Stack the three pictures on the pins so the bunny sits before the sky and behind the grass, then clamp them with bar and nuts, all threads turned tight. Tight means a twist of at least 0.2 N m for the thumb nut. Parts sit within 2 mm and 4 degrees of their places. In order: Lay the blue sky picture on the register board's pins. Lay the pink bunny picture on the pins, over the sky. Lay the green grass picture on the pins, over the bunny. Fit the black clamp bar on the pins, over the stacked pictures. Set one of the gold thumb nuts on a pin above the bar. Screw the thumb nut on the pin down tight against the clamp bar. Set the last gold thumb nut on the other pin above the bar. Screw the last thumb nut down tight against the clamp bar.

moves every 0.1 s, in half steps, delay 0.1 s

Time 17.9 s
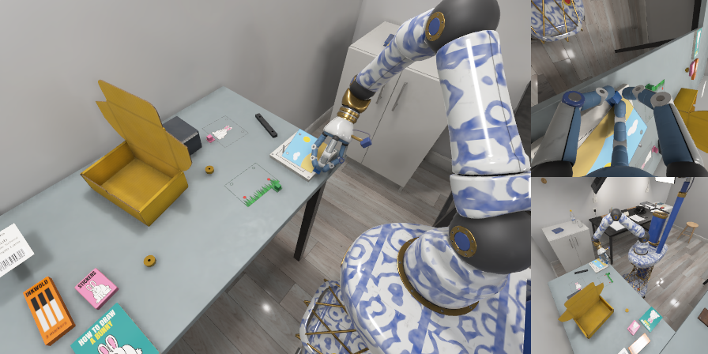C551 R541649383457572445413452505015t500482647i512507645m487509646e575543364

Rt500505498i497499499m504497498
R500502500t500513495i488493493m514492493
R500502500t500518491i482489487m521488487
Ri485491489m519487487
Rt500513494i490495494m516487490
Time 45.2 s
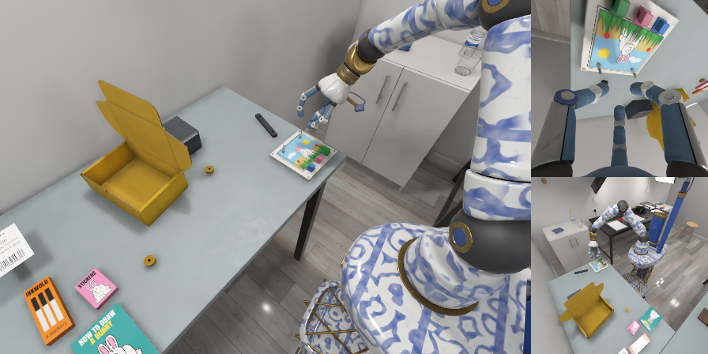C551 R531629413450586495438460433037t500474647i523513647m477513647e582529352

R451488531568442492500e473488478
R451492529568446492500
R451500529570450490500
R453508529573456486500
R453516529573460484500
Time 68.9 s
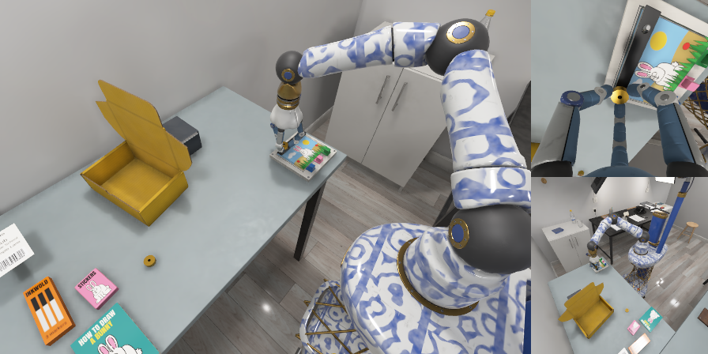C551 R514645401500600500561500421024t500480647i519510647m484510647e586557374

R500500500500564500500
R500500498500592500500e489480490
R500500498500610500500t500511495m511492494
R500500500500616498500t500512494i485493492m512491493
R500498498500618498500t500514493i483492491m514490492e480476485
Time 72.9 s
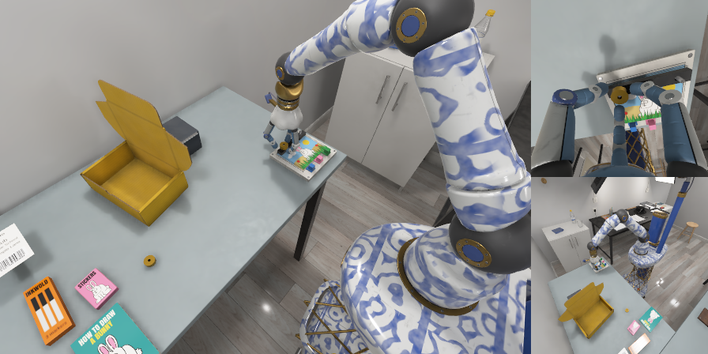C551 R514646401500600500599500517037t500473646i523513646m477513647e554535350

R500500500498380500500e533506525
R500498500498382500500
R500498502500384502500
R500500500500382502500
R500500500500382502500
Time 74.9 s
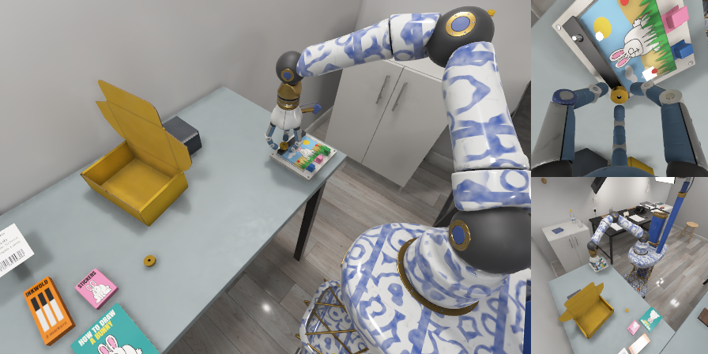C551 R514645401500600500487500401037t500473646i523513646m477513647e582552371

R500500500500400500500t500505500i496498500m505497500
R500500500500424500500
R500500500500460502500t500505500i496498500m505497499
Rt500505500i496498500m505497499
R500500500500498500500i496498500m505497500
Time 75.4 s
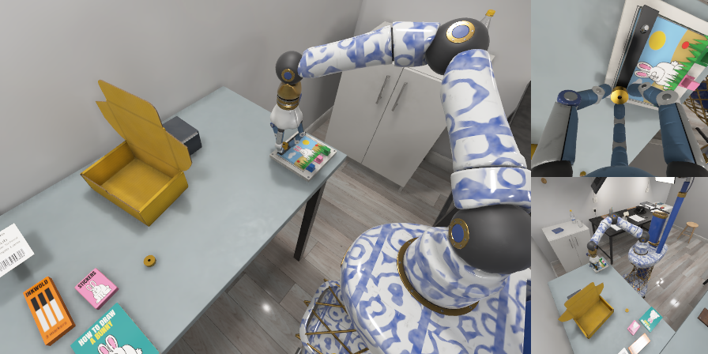C551 R514646402500600500560500420027t500478646i519511646m482510647e586557374

R500500500t500499500i496498500m500501500
Rt500504498i495497498m505497498
R500500500500512500500t500510495i489493494m512493493e504502501
R500500500500540500500t500513494i487492492m515491491
R500500500500570500500t500510496i488494494m512493493
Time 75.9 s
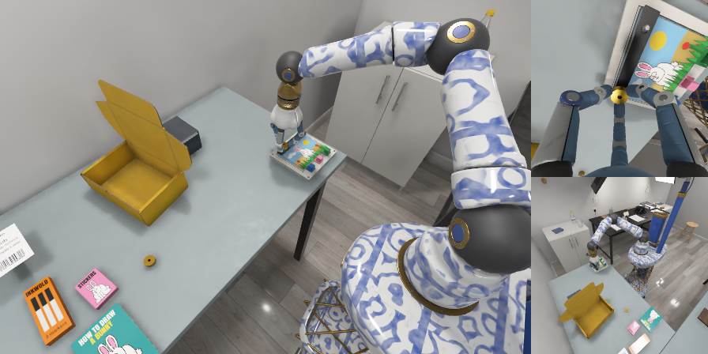C551 R514646402500600500559500419022t500481646i517509647m484509647e586557374

R500498500500596498500
R500498500500614498500t500510496i487495494m512491493e482476487
R500500500500618500500t500512495i485494492m514490492
R500500498500618500500t500513494i483493491m516489491
R500498498500618500500i483493491m516489490
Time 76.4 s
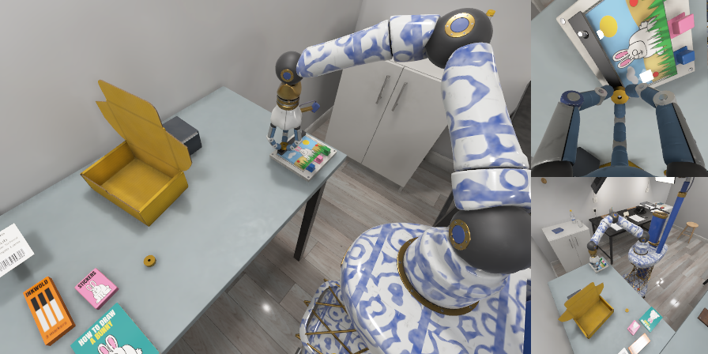C551 R514646402500600500474500403020t500482646i517508646m485509646e582551371

R500498498500618500500e478478483
R500498498500620498500
R500498500498620498500
R500500500500618500500
R500498498500616500500e478480483
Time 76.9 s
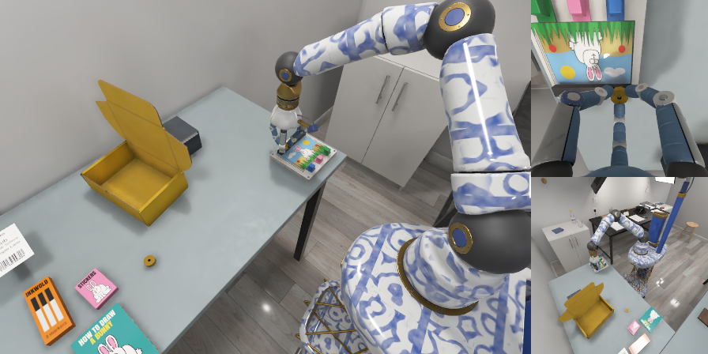C551 R514646402501600500402501480020t500482646i516508646m485509646e575545365

R500498498500618500500
R500500500500618500500
R500498498500618498500e474486482
R500498500500618500500
R500500500500618500500
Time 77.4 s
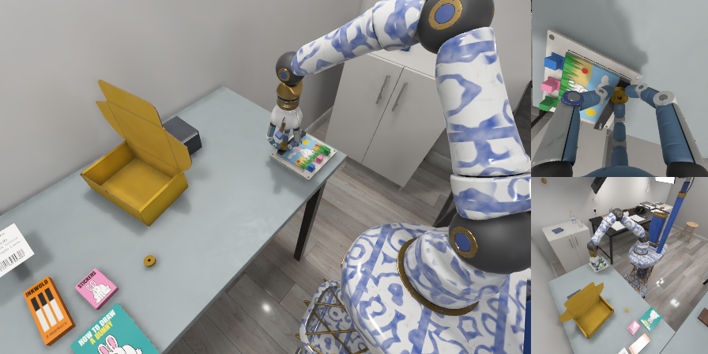C551 R514646402500600500438500578020t500482646i516509646m484509646e568540360

R500500498500618498500
R500500498500618498500i483494491m516488490
R500498498500620500500e477490480
R500498498500618500500
R502500500500618498500
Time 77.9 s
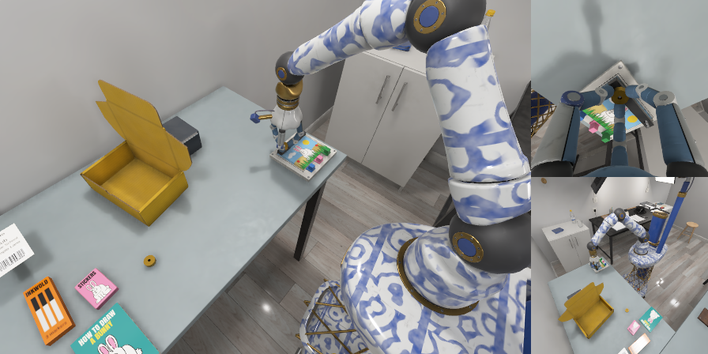C551 R514646402500600500542500591020t500482646i516509646m484509646e561537355

R502500498500618498500
R502498498502618498500e477494480
R502500498500618498500
R502500498500614498500t500508497i489496495m511492494
R502500498500598498500t500502499i497499499m503498499
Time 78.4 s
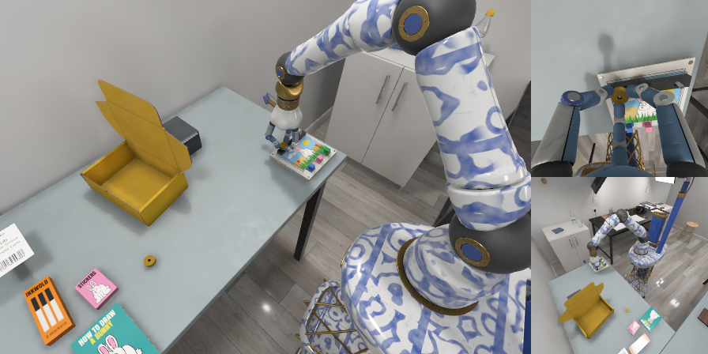C551 R514646402500600500600500503020t500482646i516509646m484509646e554535350

R502500498500576498500t500499500i501501500m500501500
R502500498500540500500i501501500m499501500
R500500498500512500500t500499500i501502500m498501500
Rt500498500i501502500m497501500
R500500500t500495500i504503500m495503500
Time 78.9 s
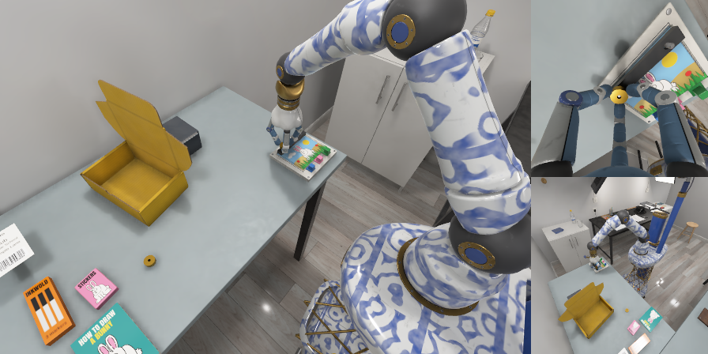C551 R514646401499600500586500449025t500479647i518510646m483510646e550535346

Rt500494499i504503500m495503500
Rt500496500
R500500500500486500500
R500500500500454500500
R500500500500422500500
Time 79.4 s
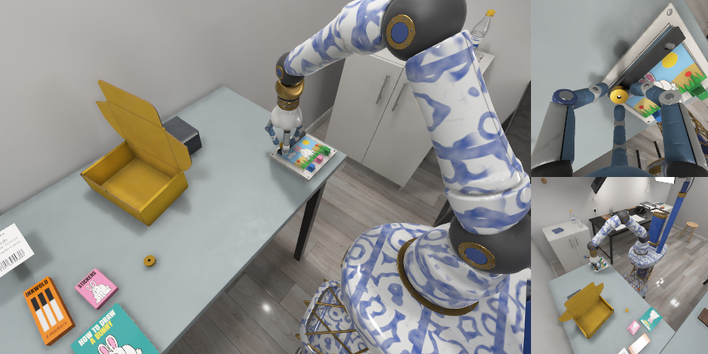C551 R514646401500600500588500453036t500473646i522513646m478513646e550535347

R500498500500398500500e529500520
R500498500500386502500
R502500500500382502500
R500500500500382502500
R500500500500382502500
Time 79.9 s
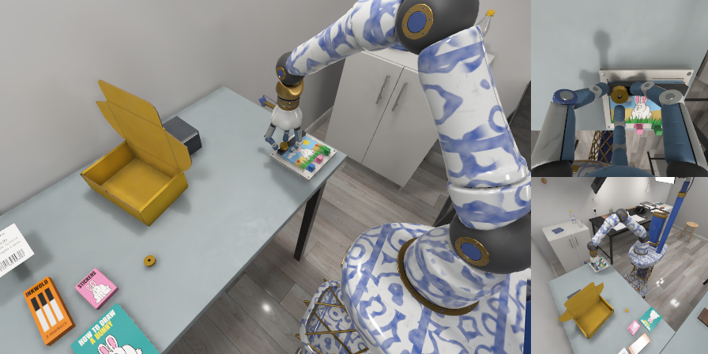C551 R514646401500600500591500542037t500473647i522513646m477513646e556535351

R500498500500382500500
R500498500500382500500e531510523
R500500500498382500500
R502500502498382502500
R500500500500382502500
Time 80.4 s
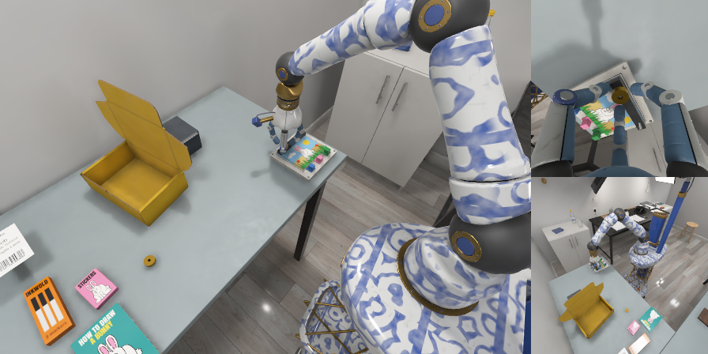C551 R514646401500600500503500600037t500473647i522514646m477513646e564537357

R500500500500382502500
R498500500500382500500e529518524
R500498500500382500500
R500500500500384500500
R500500500500382500500
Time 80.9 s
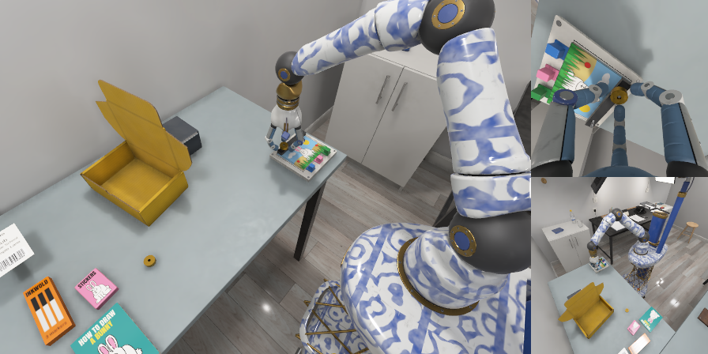C551 R514646402500600500412500548037t500473647i522514646m477513646e571541362

R500500500500382500500e527524522
R500500500500382500500
R500500500500382502500
R500500500500382502500
R500498500500382500500e523526520
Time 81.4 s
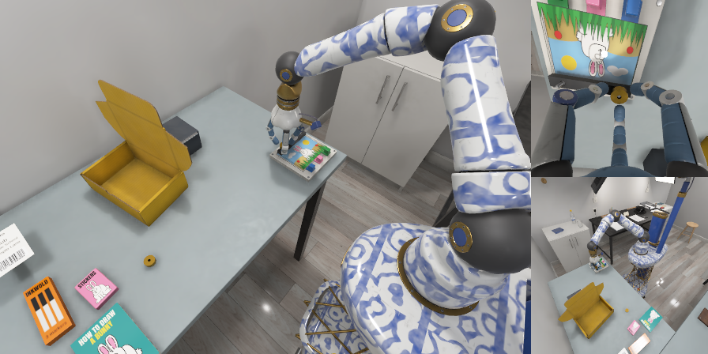C551 R514646402500600500418500443037t500473647i522514646m477513646e578547368

R500500500500382500500
R500500500500382500500
R500500498500380500500e520528515
R500500500500388500500t500505500i497497500m504498500
R500500500500404500500
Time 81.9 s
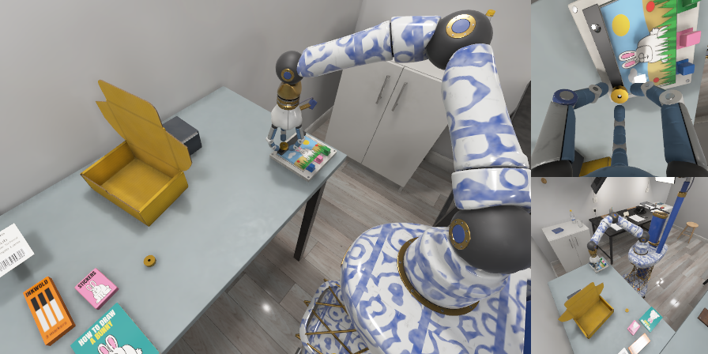C551 R514645401500600500514500401037t500473647i522514646m477513646e584554372

R500500500500432500500t500505500i496498500m504498500
R500500500500466502500t500505500i496498500m504498500
R500500500t500505500i496498500m504498500
R500500498500500500500t500505500i496498500m504497500
Rt500500499i496498500m499500500
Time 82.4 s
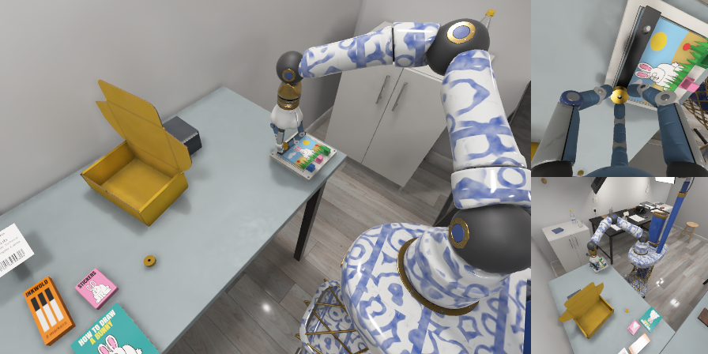C551 R514646402500600500561500421024t500481647i518510646m482511647e586557374

R500500500t500505498i495497498m505497498
R500500500500504500500t500511495i489493494m512493494
R500500500500530500500i488493493m514492493e498498500
R500500500500562500500m512493494
R500500500500590500500
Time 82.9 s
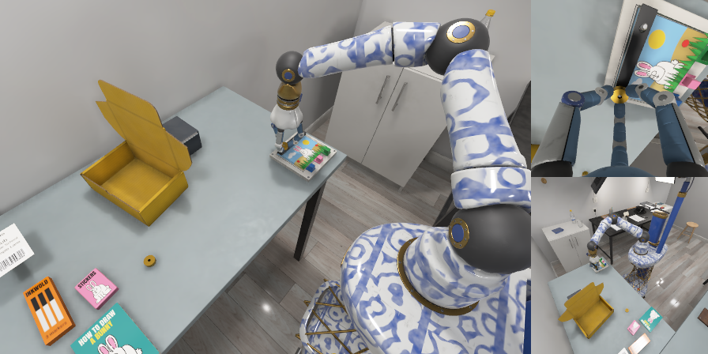C551 R514646402500600500553500415021t500482646i516509646m484509646e586557374

R500498500500610498500t500511495i488494493m512493493e484476486
R500498498500618498500t500512494i486493492m514492492
R500498498500618500500t500513493i484492491m515491491
R500498498500618500500t500514493i483491491m516490491
R500498498500618500500e480478485
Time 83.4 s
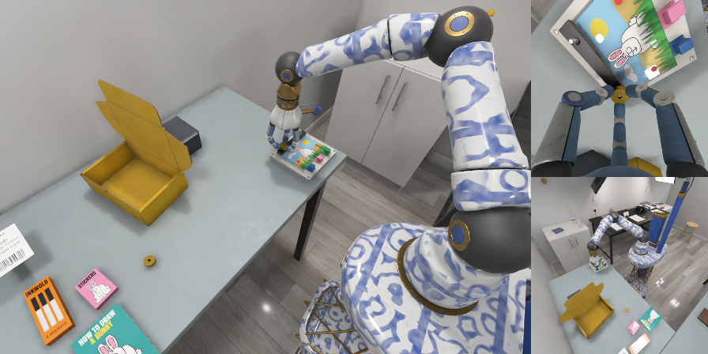C551 R514646402500600500460500408020t500482646i516509646m484509646e581550370

R500498498500618500500m516491491
R500498498498618500500
R500498498498618500500
R500498498500620498500
R500498498500620498500e474482482
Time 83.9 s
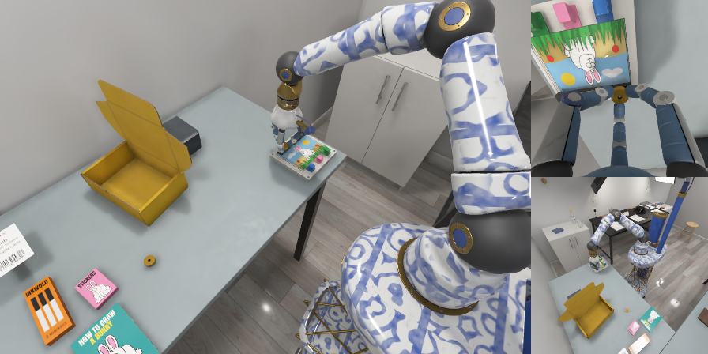C551 R514646402500600500400500494020t500482646i516509646m484509646e575544365

R498498498500618500500
R498498498500618500500
R498498498500616500500
R498500498500618500500e474486482
R500498498500618500500
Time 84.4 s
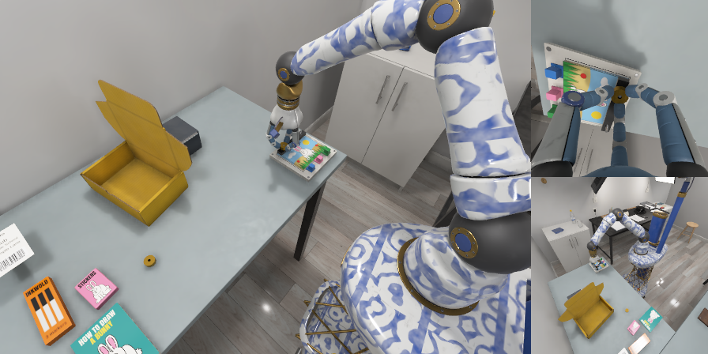C551 R514646402500600500450500587020t500482646i516509646m484509646e568539359

R500498498500618498500
R498500500500618498500
R498500500500618500500e474494482
R500498500500620500500
R500498500500618498500
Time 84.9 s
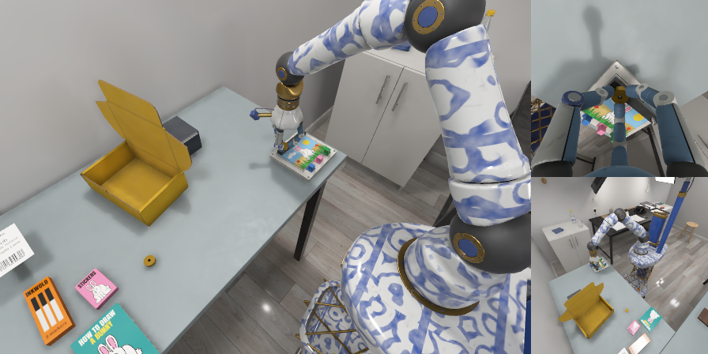C551 R514646401500600500555500583020t500483646i516509646m484509646e560536354

R500500500500618498500
R500500500500618498500e476496482
R502498500500616498500t500510495i486492492m513492493
R502500500502604498500t500504499i494497498m505497498
R502500500502586498500t500500499i500501500m500501500
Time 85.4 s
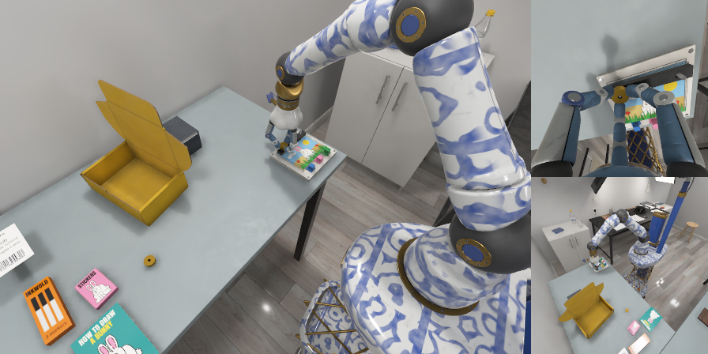C551 R514646402500600499599500489020t500482646i516509646m485509646e553535349

R500498500500552500500t500499500i501501500m499501500
Ri501501500m499501500
R502500500t500499500i502502500m498501500
Rt500495500i504503500m496502500
Rt500493500i504503500m495502500
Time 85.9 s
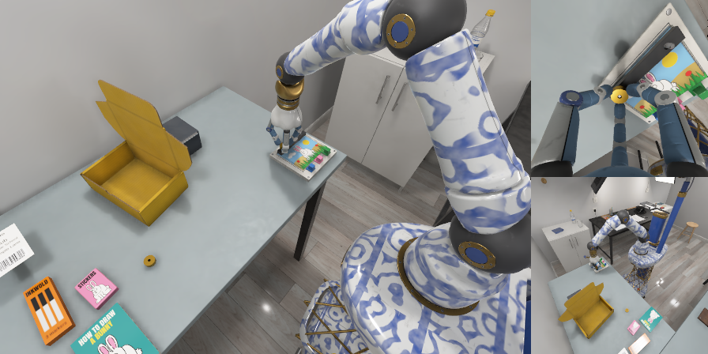C551 R514646402500600500586500449025t500480646i518510646m483511646e550535347

Rt500494500m496502500
Rt500497500i502501500m497501500
R500500500500486500500
R500500500500454500500t500501500
R500500500500422500500e522500513
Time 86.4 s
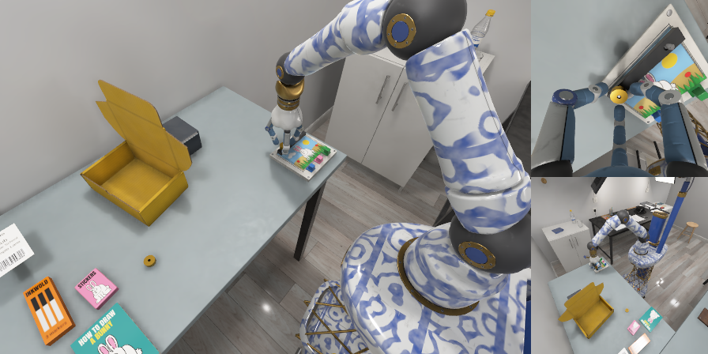C551 R514646402500600500588500453037t500473646i523513647m477513646e550535347

R500500500500400500500
R500500500500388500500
R500500498500382502500
R500500498498382502500e533504523
R500498500500382500500
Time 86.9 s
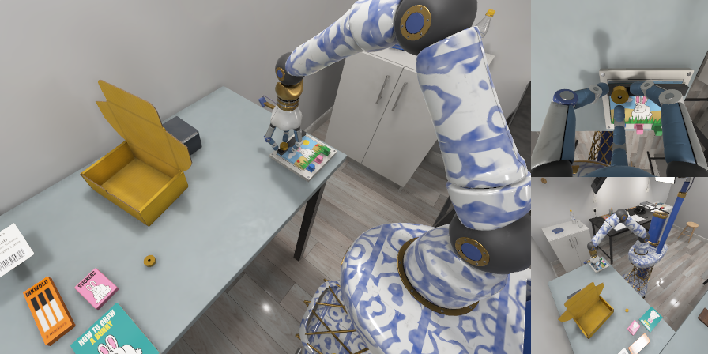C551 R514646401500600500591500542036t500474646i523513647m477513646e556535351

R500498502500382500500
R500500500498382502500
R500500500498382502500e533514525
R500500500500382502500
R500500500500382500500
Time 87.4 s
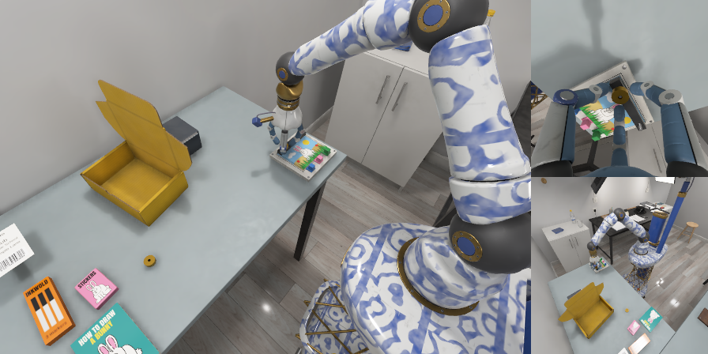C551 R514646401500600500504500600036t500474646i523513647m477513646e564538357

R500500500500382500500
R500500500500382502500e531518525
R500500500500382502500
R500500500500382500500
R500500500500382500500
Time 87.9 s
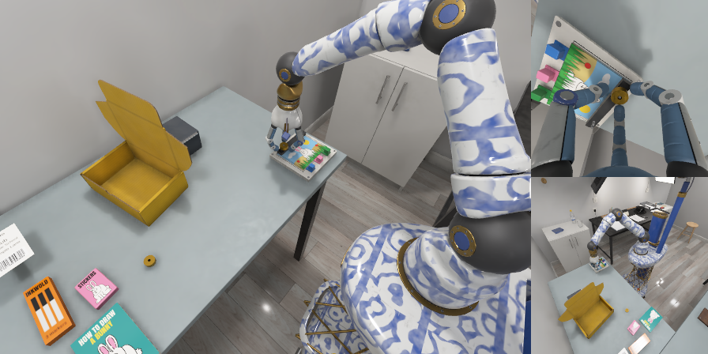C551 R514646401500600500412500548036t500474646i523513647m477513646e572541363

R500500500500382500500e527524522
R500500500500382500500
R500500500500382500500
R500500500500382500500
R500500500500384500500e525528520
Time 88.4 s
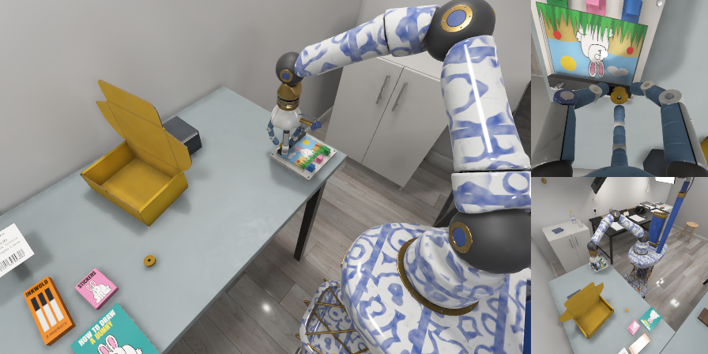C551 R514646402500600500418500443036t500474646i523513647m477513646e578547368

R498502500500382502500
R500502500500382502500
R500500500500382500500
R500500500500390500500t500505500i496498500m504498500e516528514
R500500500500404500500
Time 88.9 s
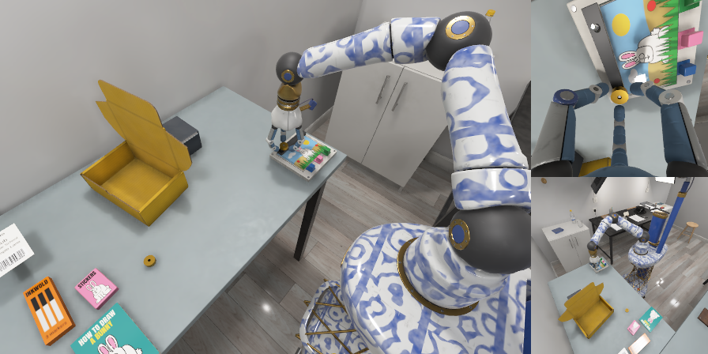C551 R514646402500600500514500401036t500474646i523513647m477513646e584554372

R500500500500432500500t500505500i496498500m504498500
R500500498500466500500t500505500i496498500m504498500
Rt500505500i496498500m504498500
R500500500t500502500i496498500m504498500
Rt500499500i499500500m504497500
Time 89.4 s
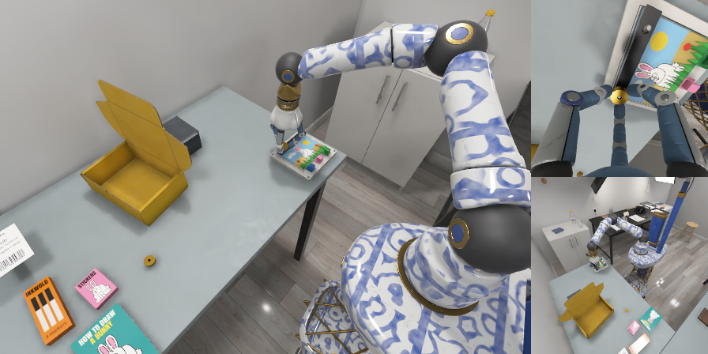C551 R514646402500600500561500421024t500481647i518510647m483510647e586558374

R500500500500516500500t500504498i495497498m504497498
R500500500500546500500t500513495i485491492m513492493
R500500500500578500500t500517492i480489488m517489489e493486493
R500500500500602500500i480489488m518488488
R500498498500614500500t500518491i478488487m519486487
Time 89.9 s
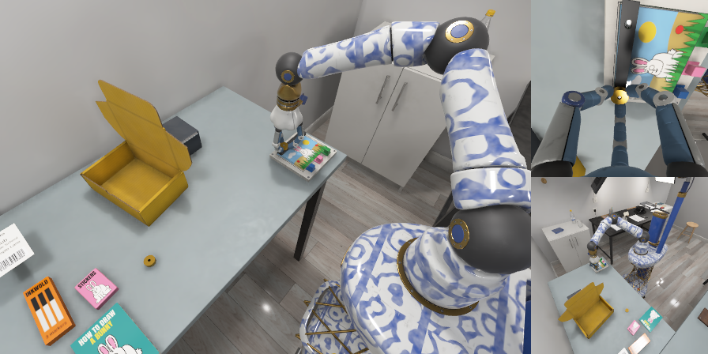C551 R514646402500600500533500406020t500482646i516509646m485510646e585556373

R500498498500618498500t500519490i477486485m521485485e482474485
R500498500500618498500t500520489i476486484m522485484
R500498500500620500500m522485485
R500498498500620500500m522484485
R500498498500620500500e478478483
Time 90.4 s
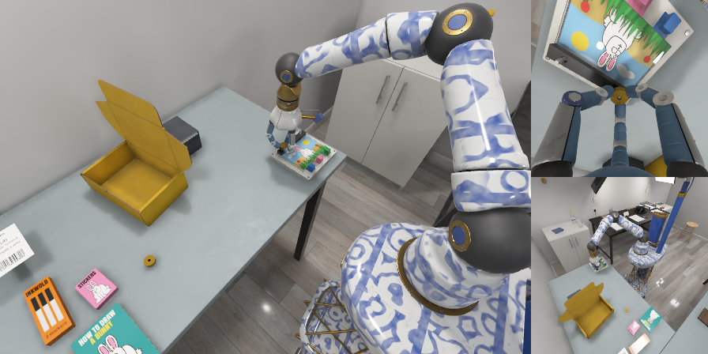C551 R514646402500600500432500427019t500482646i516509646m486510646e579549369

R500498498500618500500
R500498498500618500500
R500498498498618500500
R500498498498620500500e474482482
R500498498500620498500i477486485m521483485
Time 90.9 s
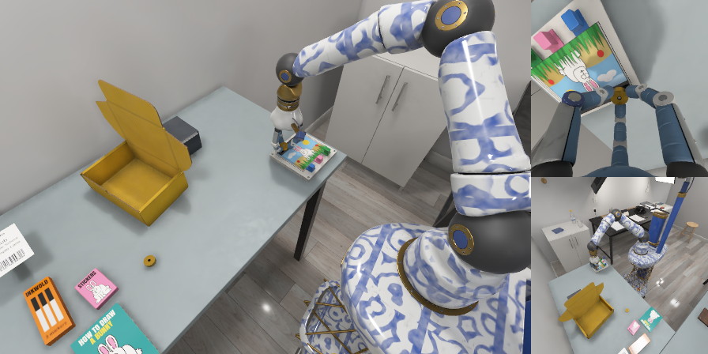C551 R514646402500600500404500528019t500483646i515509646m486510646e573543364

R500498498500620498500
R499498496500610500500e478486483
R499498496500596500500i475488485m519480485
R498498498500570500500
R498498498500534500500i473491485m517477485
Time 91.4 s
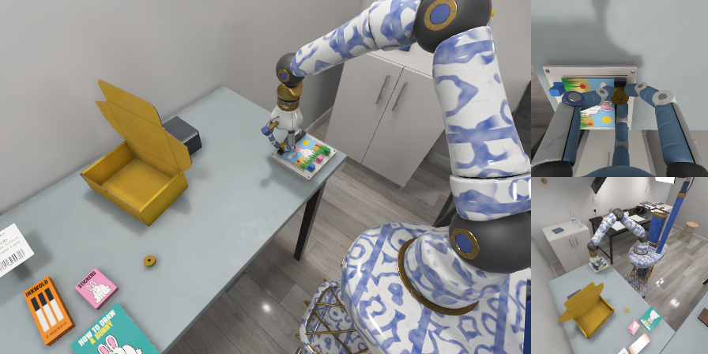C551 R514646402500600500475500597019t500483646i517506646m488513646e566539359

hold
Ri473492484m516475484
hold
R498498498500514500500
R498498498500540500500i473492484m515474484
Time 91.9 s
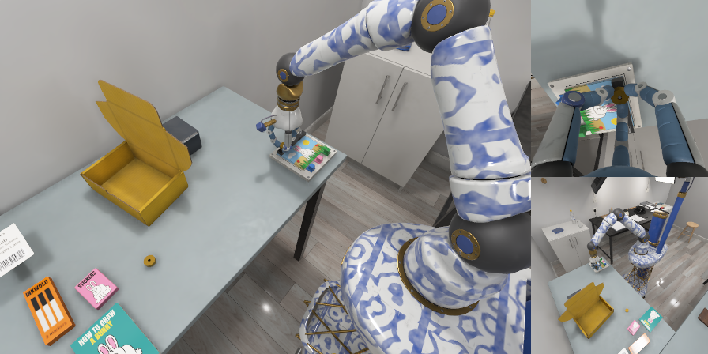C551 R514646402500600500490500599019t500483646i517507646m488513646e565538358

R498498498500560500500
R498498498500568500500t501520490i472493485m515473484
R498498498500556498500
R498498498500530498500t501520490i472495485m515472484
R498500502t501519490i470494483m519482485
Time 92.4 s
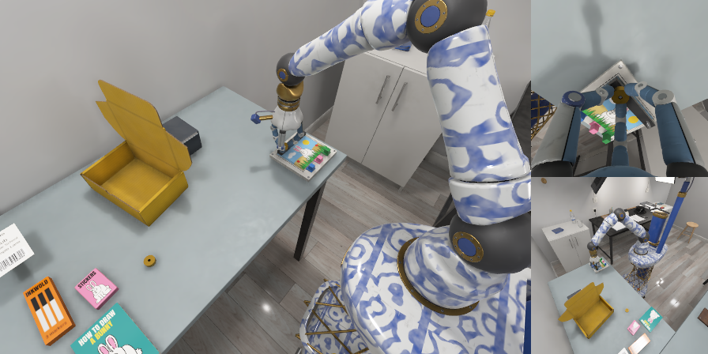C551 R514646401500600500536500593019t500483646i518507646m484505645e561537355

R503500505500502500500t501516491i470491482m518499492
Rt501515492i474489483m519506494
Rt500508496i485493492m511503497
Rt500501500i498499500m501500500
Rt500499500i501500500m499500500
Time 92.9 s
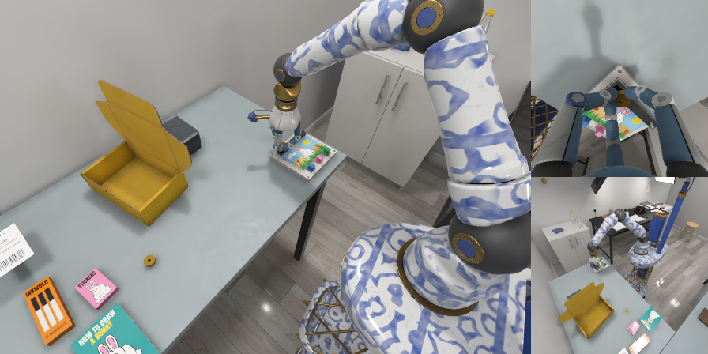C551 R512646401499600500540501592013t500488645i514509646m490490639e561537355

Rt500499500i501501500m498501500
Rt500499499i500502499m498502500
Rt500499499i500502499m498502500
Rt500493499i506505499m491512504
Rt500490500i508505499m485516507
